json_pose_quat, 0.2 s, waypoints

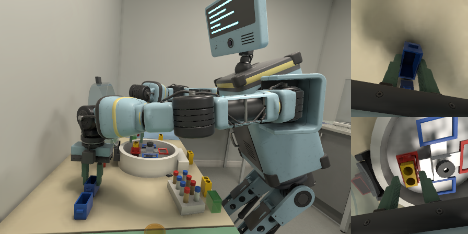R 557 33 112, 1 1 -100, -98 -18 -1, 34. L 641 281 43, 0 0 -100, -100 -8 0, 29. Base. Camera 415 819 366, -3 -99 -17, -99 1 10
{"right": {"position": [0.557, 0.033, 0.112], "rotation": [0.006, -0.767, 0.641, -0.002], "gripper": 0.034}, "left": {"position": [0.641, 0.281, 0.043], "rotation": [0.001, 0.733, -0.680, -0.002], "gripper": 0.029}, "base": [0.000, 0.000, 0.000]}

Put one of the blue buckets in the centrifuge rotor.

{"right": {"position": [0.543, 0.030, 0.137], "rotation": [0.006, -0.794, 0.607, -0.001], "gripper": 0.059}, "left": {"position": [0.639, 0.280, 0.058], "rotation": [0.001, 0.727, -0.686, -0.002], "gripper": 0.024}}
